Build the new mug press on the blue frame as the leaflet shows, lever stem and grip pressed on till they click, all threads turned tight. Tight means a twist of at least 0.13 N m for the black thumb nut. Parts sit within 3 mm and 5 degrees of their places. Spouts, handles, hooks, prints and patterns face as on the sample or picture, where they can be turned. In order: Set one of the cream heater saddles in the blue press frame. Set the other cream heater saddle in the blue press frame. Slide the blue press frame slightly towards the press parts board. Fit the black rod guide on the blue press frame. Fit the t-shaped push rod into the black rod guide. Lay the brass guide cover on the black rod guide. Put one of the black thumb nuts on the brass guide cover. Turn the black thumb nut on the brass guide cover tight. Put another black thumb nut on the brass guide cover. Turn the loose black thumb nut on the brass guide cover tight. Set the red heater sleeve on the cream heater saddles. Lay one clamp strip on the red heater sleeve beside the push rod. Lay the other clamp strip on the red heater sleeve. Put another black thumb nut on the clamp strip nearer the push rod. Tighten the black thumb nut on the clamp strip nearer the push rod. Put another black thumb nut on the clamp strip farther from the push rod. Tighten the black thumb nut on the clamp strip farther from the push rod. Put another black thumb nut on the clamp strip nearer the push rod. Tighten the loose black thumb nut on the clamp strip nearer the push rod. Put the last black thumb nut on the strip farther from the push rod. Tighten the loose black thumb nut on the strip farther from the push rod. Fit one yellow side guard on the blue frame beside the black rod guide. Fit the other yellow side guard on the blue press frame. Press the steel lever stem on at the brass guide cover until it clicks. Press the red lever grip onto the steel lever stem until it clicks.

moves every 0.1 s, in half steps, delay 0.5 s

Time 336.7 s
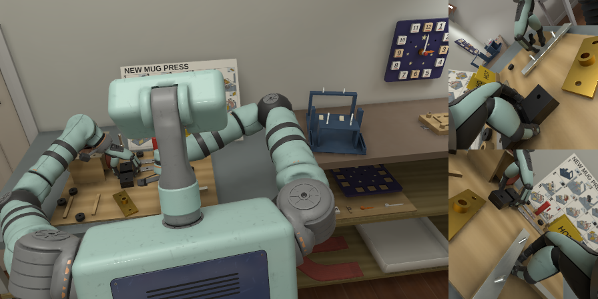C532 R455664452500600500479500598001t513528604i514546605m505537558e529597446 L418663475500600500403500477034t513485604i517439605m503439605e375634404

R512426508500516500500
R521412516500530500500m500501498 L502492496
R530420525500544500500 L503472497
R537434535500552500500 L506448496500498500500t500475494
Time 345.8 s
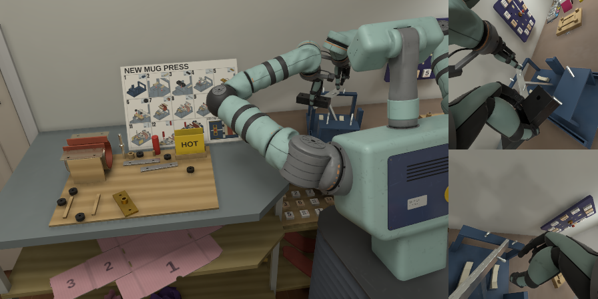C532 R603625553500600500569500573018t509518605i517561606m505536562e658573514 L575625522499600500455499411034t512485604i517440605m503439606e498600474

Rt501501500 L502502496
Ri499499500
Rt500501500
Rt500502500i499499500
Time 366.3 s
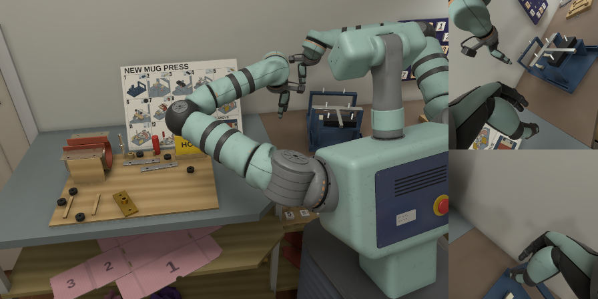C532 R564625557500600500498500600011t513523605i513556605m506537563e636570504 L539625499500600500469500405033t512483605i518438605m504438605e471599444

B488525516
B494512508
B500507504
B505513508
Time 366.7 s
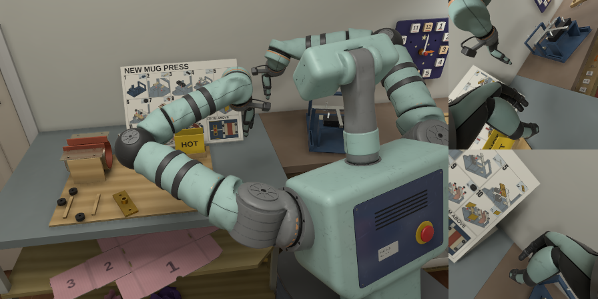C532 R530625533500600500488500599011t513523605i513556605m506537563e608570488 L511625473500600500478500402033t512483605i518438605m504438605e450599412

B509525516
B513538524
B515548529
B517555533
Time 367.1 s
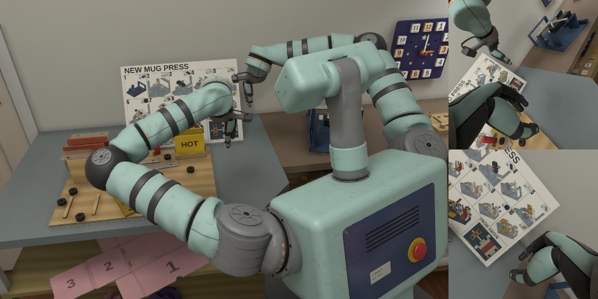C532 R517625523500600500484500599011t513523605i513556605m506537563e594570479 L500625462500600500483500402033t512483605i518438605m504438605e440599396

B518557535
B518556534
B516551531
B514544527
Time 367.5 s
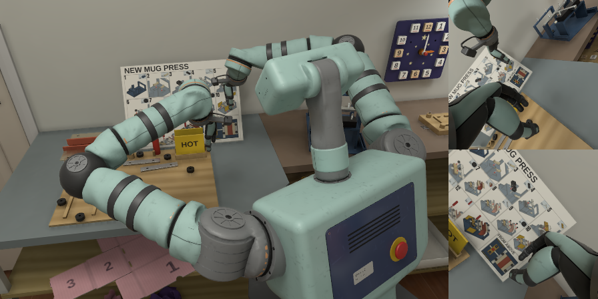C532 R495625518500600500478500598011t513523605i513556605m506537563e577570478 L482625456500600500488499401033t512483605i518438605m504438605e427599386

B511534522
B507522514
hold
hold
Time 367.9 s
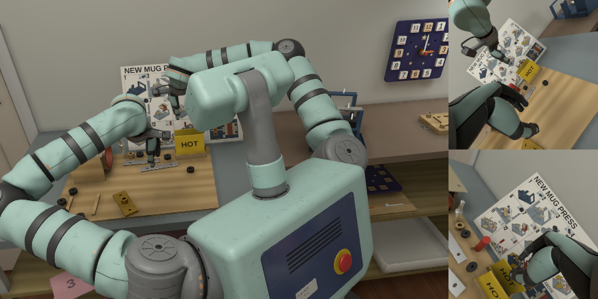C532 R453625502500600500468500595011t513523605i513556605m506537563e540570472 L446625440500600500499500400033t512483605i518438605m504438605e400599366

hold
hold
hold
hold
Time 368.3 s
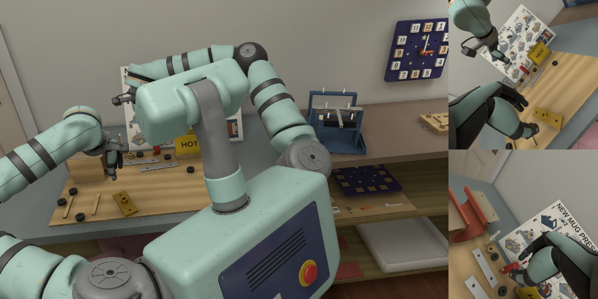C532 R431625492501600500463500593011t513523605i513556605m506537563e517570466 L428625429500600500504500400033t512483605i518438605m504438605e385598351

hold
hold
hold
hold
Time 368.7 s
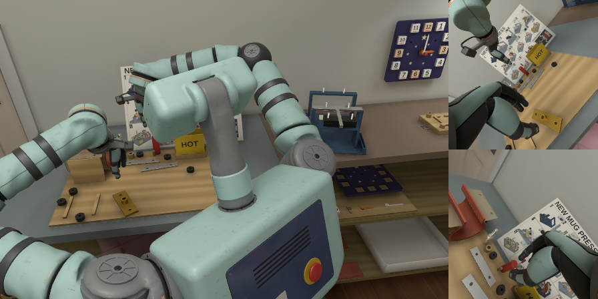C532 R433625493500600500463500593011t513523605i513556605m506537563e516570466 L430625430500600500504500400033t512483605i518438605m504438605e384599351

hold
Rt500496501i500505501m499500503
Rt499487502i500516502m499501516
Rt500475501i501525501m497524537
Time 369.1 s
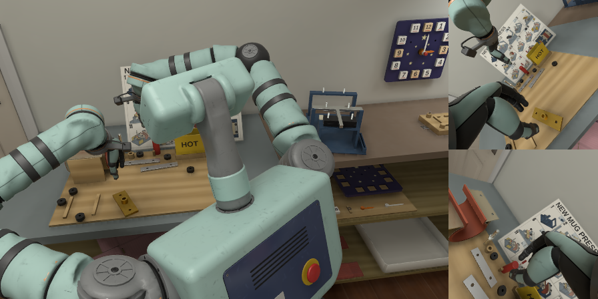C532 R432625493500600500463500593011t513523605i513556605m506537563e516570466 L429625430500600500504500400033t512483605i518438605m504438605e384599350

Rt500471498i504524499m498546539
Ri504519497m498546526
Rt500488497i504510498m500532509
Rm501517500
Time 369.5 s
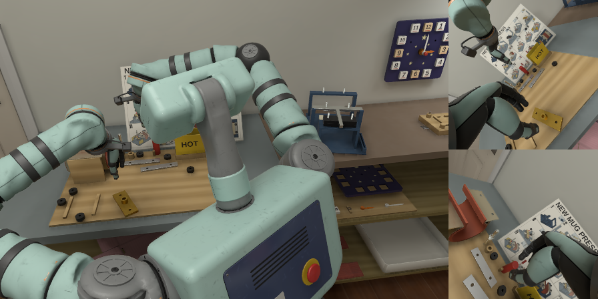C532 R432625493500600500463500593014t513521605i513558606m505536564e516570466 L429625430500600500504500400033t512483605i518438605m504438605e384599351

hold
hold
R495508506500496500500t500509501i500492501m500495499 L495520515500514500500
R489522515500490500500t500515501i500486501m500489500 L487544534500530500500
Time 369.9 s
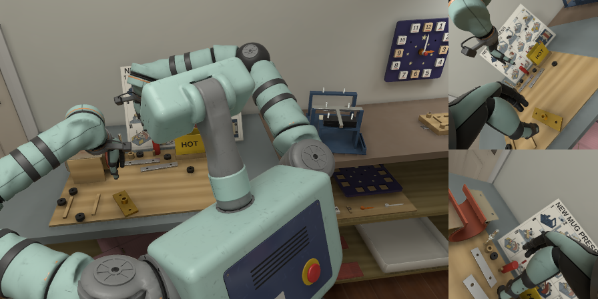C532 R432625493500600500463500593076t513493604i516585605m503578606e516570466 L429625430500600500504500400033t512483605i518438605m504438605e384599351

R485528517500488500500t500515501i500486501m500488500 L480558548500538500500
R484526517500488500500t500512500i500489500m500488500 L478564554500542500500
R483526518500486500500t500511500i500489500m500488500 L483570543502542501500
R482530520502484501500t500506500i500490500m500488500 L489574528502538501500
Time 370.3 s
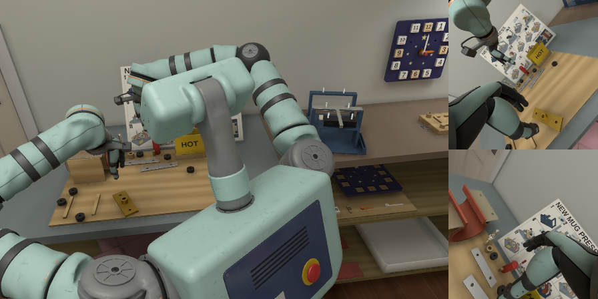C532 R432625493500600500462500593081t512490603i518588604m504589605e516570466 L429626430500600500503500400033t512483605i518438605m504438605e384599351

R481530522501486503500t500505500i500496500m500493500 L496566514502528501500
R480530524499486502500t500504500i500496500m500495500 L500552504502516501500
R485534519500486500500m500497500 L500528500
R490540513502486501500t500501500m500499500 L501508498500502500500
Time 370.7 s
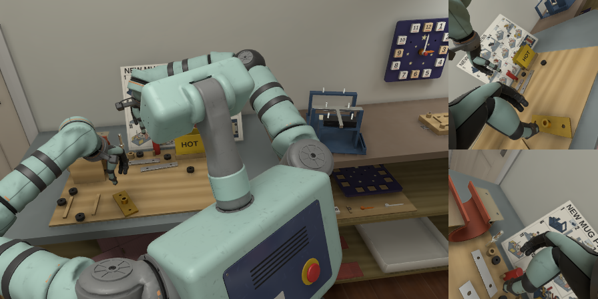C532 R428632497501600500454501589055t513506605i518572606m504575605e514575468 L425640441500600499473499404033t512483605i518438605m504438605e385613356

R491540511502486501500t501509499i500493499m500496499
R491540509500488500500t500502500i500498500m500499500
R495536506499492502500i500501500
R499530502501494503500t500497500
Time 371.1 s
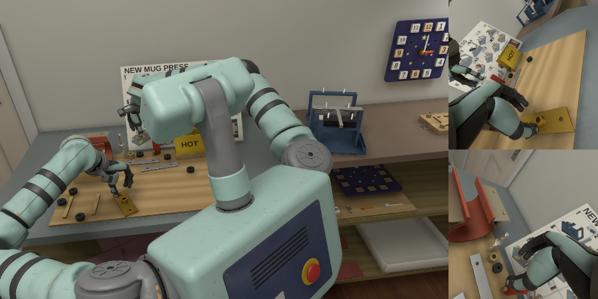C532 R424640503500600499444501583040t513513605i518565606m504565605e511582470 L423654444500600500456500410033t512483605i518438605m504438605e386625357

R502526501502494501500t500498500
R503524499500496500500
R503514499
hold
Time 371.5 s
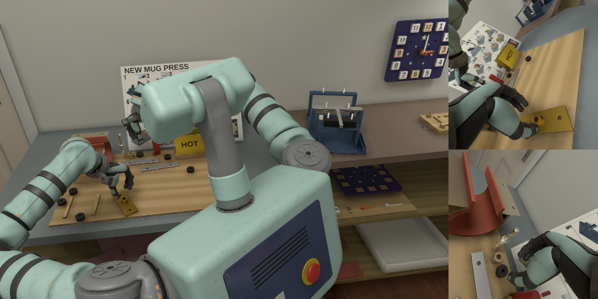C532 R421649505501600500436501577031t513518604i518560605m504563605e509589472 L423654444500600500456500410033t512483605i518438605m504438605e386626357

hold
hold
hold
R502496496
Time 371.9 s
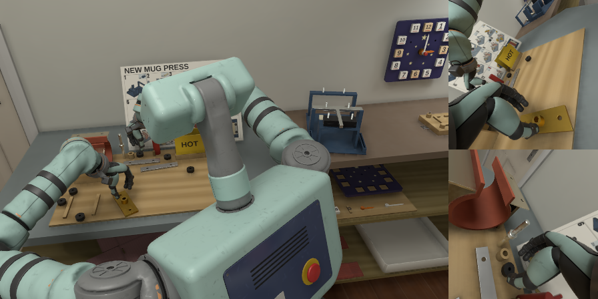C532 R421656506500600500434500575035t513516604i518563605m504563605e508593473 L423654444500600500456500410033t512483605i518438605m504438605e386626357

R502494496
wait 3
R504514500500498500500 L503512499
R504530502 L503528499
R502534501 L500532500
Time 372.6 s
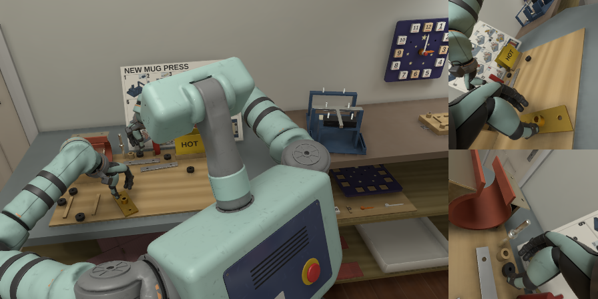C532 R421656506500600500434500575035t513516604i518563605m504563605e508594473 L423654444500600500456500410033t512483605i518438605m504438605e386626357

R501526498 L501526498
R502514496 L502512496
hold
hold
R503496497
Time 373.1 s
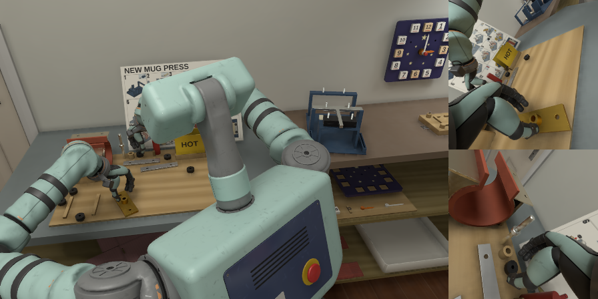C532 R421659506500600500433500574035t513516604i518563605m504563605e508596473 L424658444500600500456500410033t512483605i518438605m504438605e387628357

hold
Rt500503500i500497500m500497500 Lt500496500i500502500m500502500
Rt500505500i500495500m500495500 Lt500494500i500504500m500505500
Rt500505500i500495500m500495500 Lt500494500i500504500
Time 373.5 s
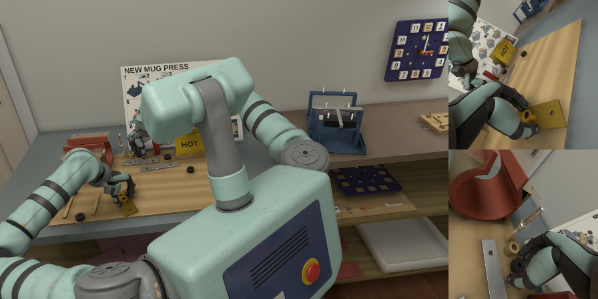C532 R421663506500600500433500574035t513516604i518563605m504563605e508598474 L423661444500600500456500410033t512483605i518438605m504438605e387631356

Rt500505500i500494500m500495500 Lt500494500i500504500m500505500
Rt500504500i500494500m500495500 Lt500495500i500504500m500505500
Rt500504500i500494500m500495500 Lt500495500i500504500m500505500
Rt500502500i500498500m500495500 Lt500494499i500505500m500505500
Rt500499500m500495500 Lt500494499i500505500m500505500
